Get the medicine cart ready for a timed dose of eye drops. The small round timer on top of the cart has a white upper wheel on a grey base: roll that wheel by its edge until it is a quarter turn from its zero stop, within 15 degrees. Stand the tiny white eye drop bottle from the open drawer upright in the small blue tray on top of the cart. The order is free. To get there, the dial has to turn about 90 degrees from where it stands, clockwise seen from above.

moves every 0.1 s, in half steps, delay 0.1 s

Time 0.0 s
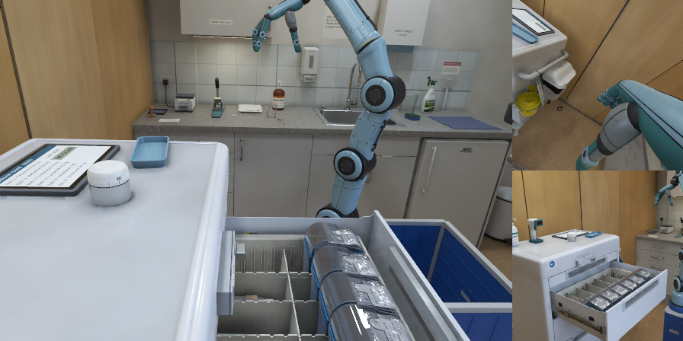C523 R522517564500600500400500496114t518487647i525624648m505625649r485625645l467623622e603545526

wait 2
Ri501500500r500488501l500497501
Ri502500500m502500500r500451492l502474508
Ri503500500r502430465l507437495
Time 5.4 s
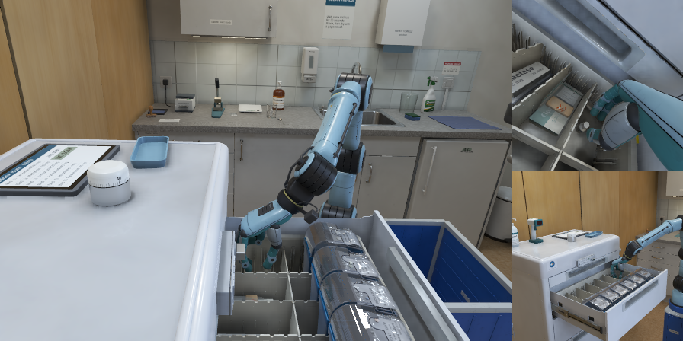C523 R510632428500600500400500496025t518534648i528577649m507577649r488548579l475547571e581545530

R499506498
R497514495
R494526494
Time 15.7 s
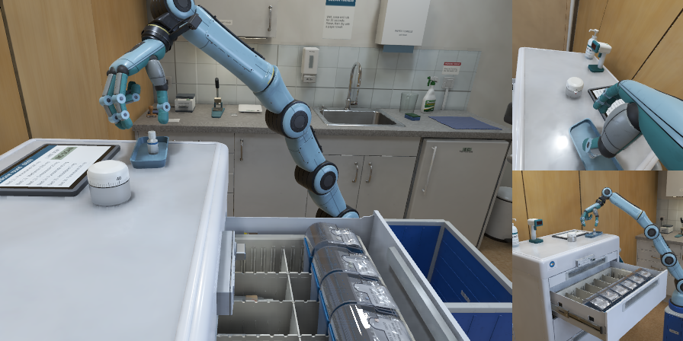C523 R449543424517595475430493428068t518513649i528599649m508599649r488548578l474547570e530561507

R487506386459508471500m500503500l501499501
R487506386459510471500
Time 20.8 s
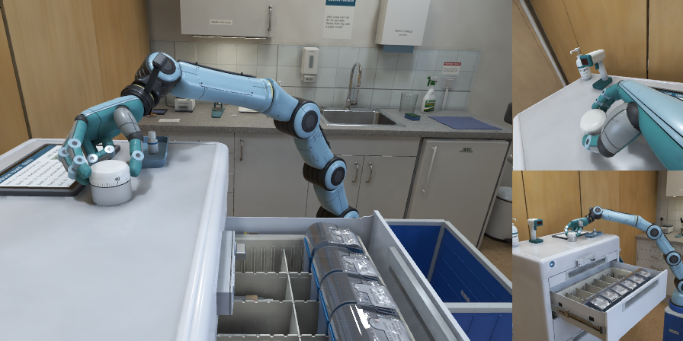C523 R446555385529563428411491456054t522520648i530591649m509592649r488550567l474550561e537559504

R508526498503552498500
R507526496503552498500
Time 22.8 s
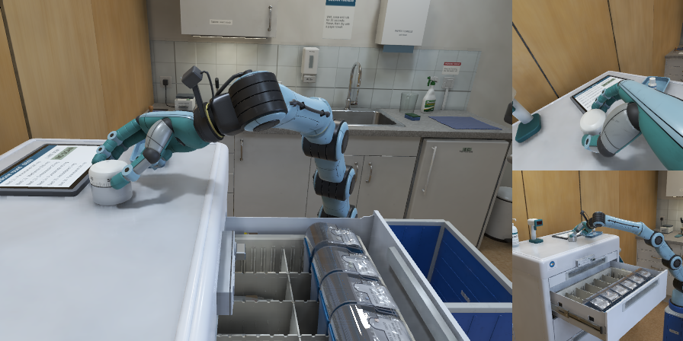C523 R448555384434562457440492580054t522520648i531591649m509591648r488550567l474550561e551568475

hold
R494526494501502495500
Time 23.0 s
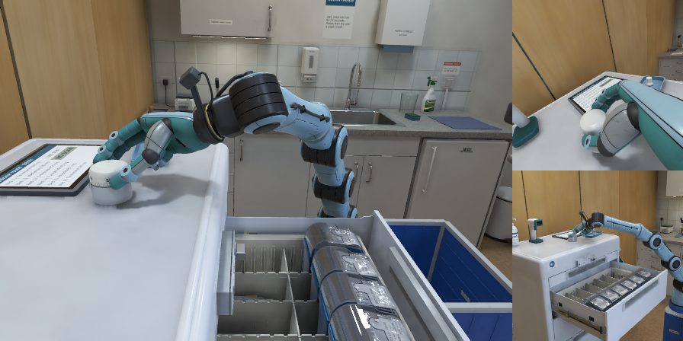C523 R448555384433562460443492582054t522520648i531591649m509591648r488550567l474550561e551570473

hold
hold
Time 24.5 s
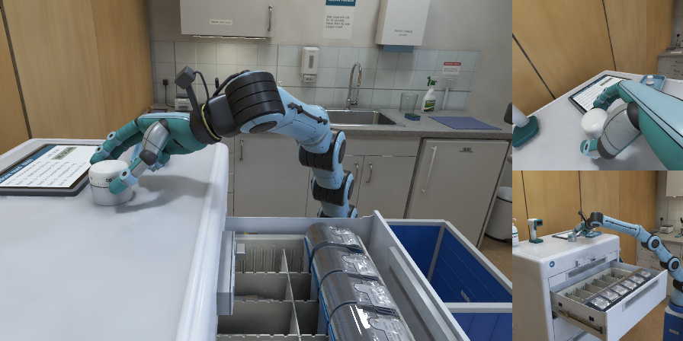C523 R448555383434563459443494582076t520509648i530603649m508603649r488549571l474548564e549572471

R507432512484492508500i499502500r500500505l500500504
R513436522491482505500r500500503
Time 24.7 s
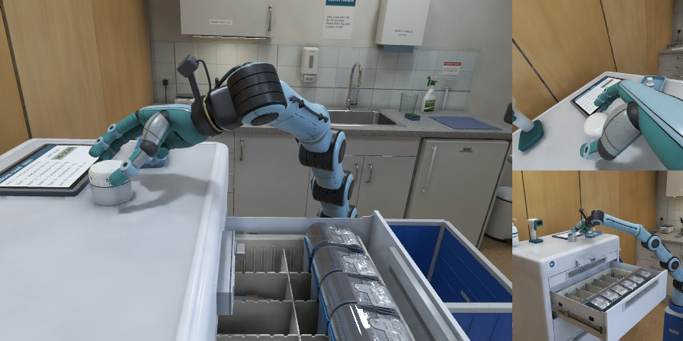C523 R448550384432559456444496583084t518505648i529607649m508608649r488548575l474547568e549572471

R522448536501470502500r500500503l500500502
R530462545508462498500
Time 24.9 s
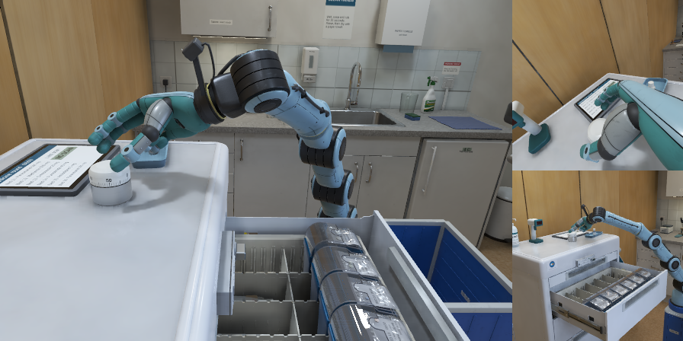C523 R448545384433556452441498581085t518504648i528607649m508607649r488548577l474547569e550569474

R533474550511458495500l501500501
R536478551513456494500
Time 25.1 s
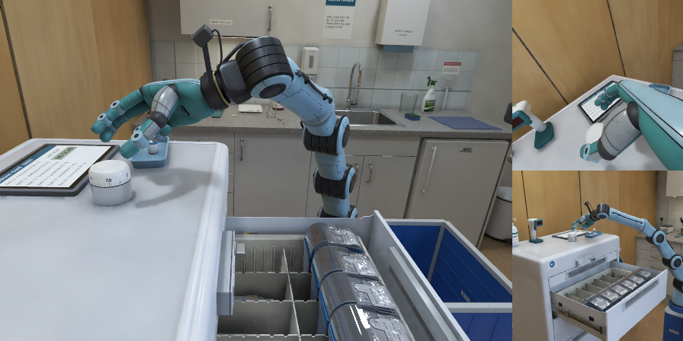C523 R451541387438557447433497574086t518504648i528607649m508607649r489548578l474547570e554563482

R536480551515456493500
R536480551516456492500
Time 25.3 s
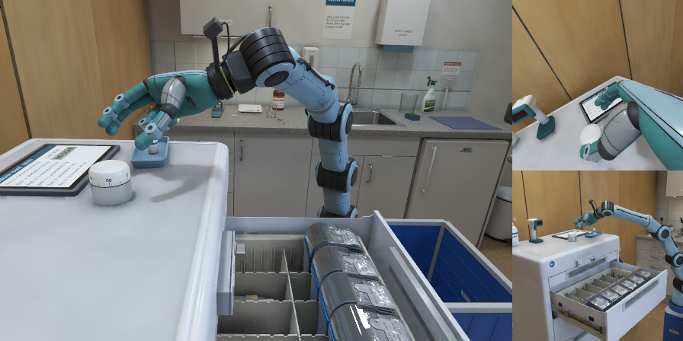C523 R454539391446560441425495565086t518504648i528607649m508607649r489548579l475547571e558557492

R535480549516454492500
R534480547516454495500
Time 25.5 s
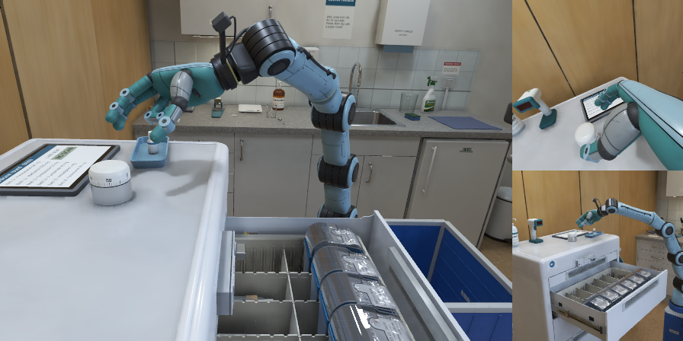C523 R457538395454564438417494555086t518504648i528607649m508607649r489548579l475547571e561553500

R534478547516456495500
R534478547516456495500
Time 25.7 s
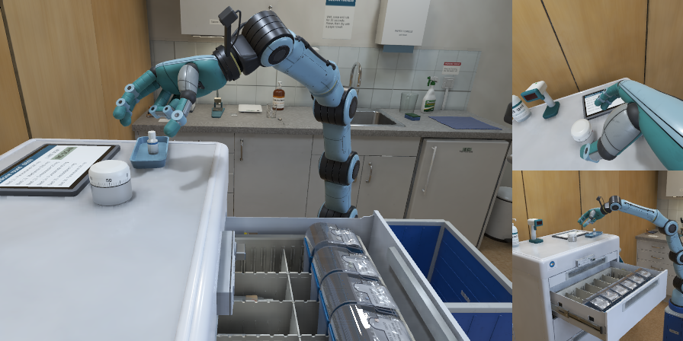C523 R460537399464567436410493544085t518504648i528607649m508607649r489548579l475547571e563550507

R532478546515456493500
R532478546515458493500
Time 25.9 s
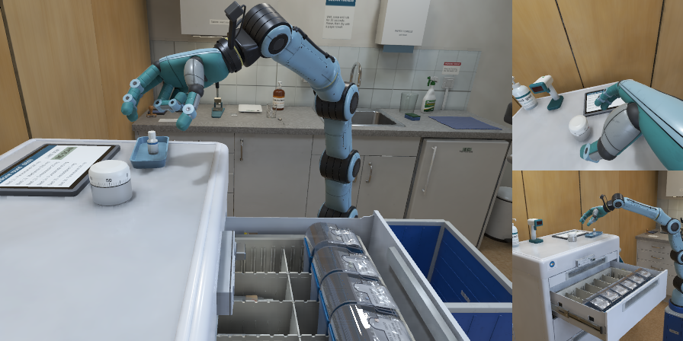C523 R463535402473571435406493532085t518504648i528607649m508607649r489548579l475547571e565548512

R527482537511464495500
R522484529510472497500
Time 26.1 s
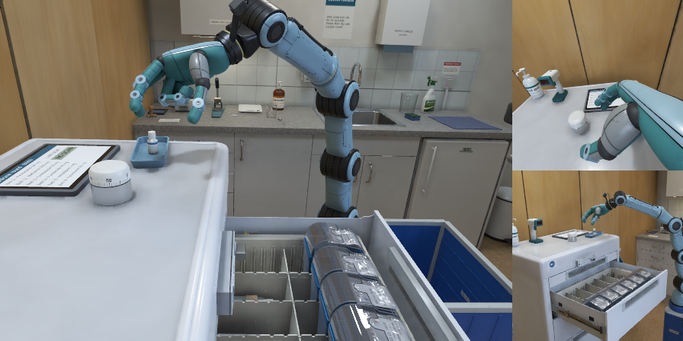C523 R466534406482574435402494520085t518504648i528607649m508607649r489548579l475547571e566547516

R512492516505482497500
R507496508
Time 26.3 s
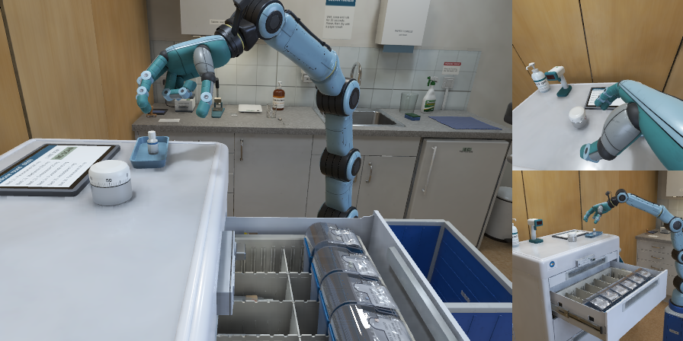C523 R469532409488576436401494511085t518504648i528607649m508607649r489548579l475547571e567546519

hold
hold
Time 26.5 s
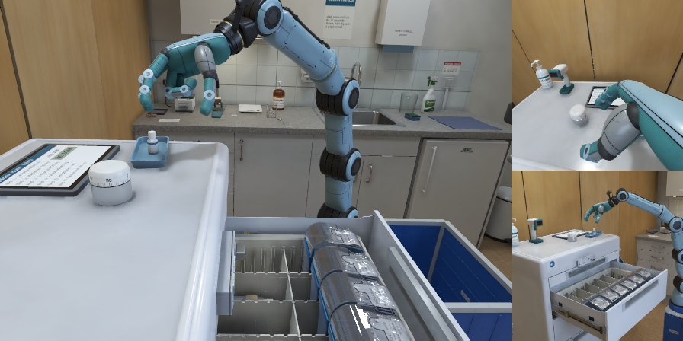C523 R470532410491577436400495507085t518504648i528607649m508607649r489548579l475547571e567546519

hold
hold
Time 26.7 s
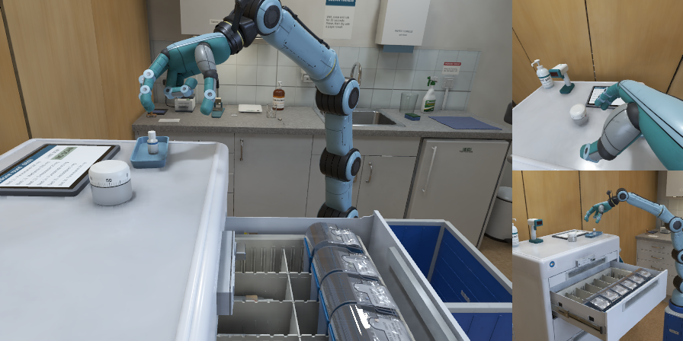C523 R470532410492577436400495507085t518504648i528607649m508607649r489548579l475547571e567546519

hold
hold
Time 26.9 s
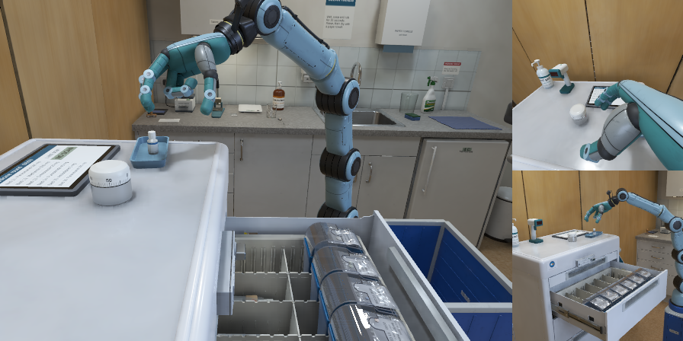C523 R470532410492577436400495507085t518504648i528607649m508607649r489548579l475547571e567546519

hold
hold
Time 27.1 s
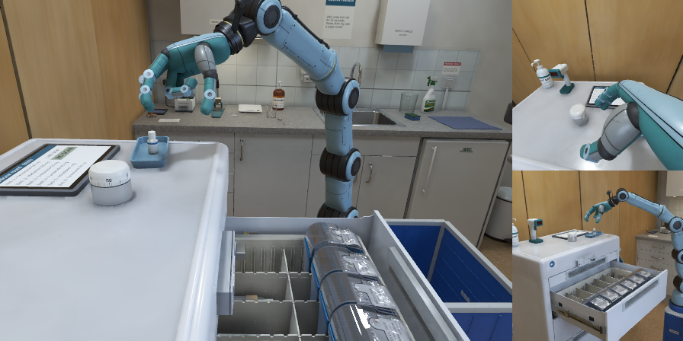C523 R470532410492577436400495507085t518504648i528607649m508607649r489548579l475547571e567546519

hold
hold
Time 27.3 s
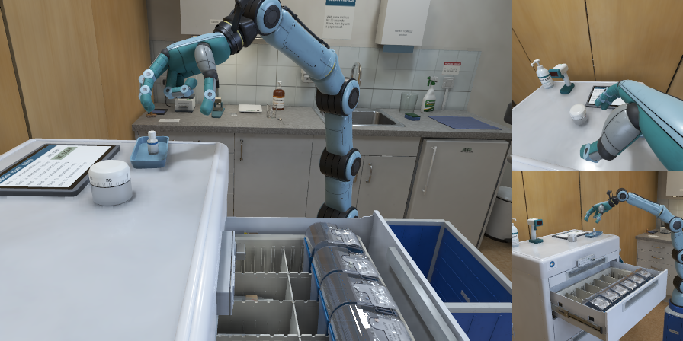C523 R470532410492577436400495507085t518504648i528607649m508607649r489548579l475547571e567546519

hold
hold
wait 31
done
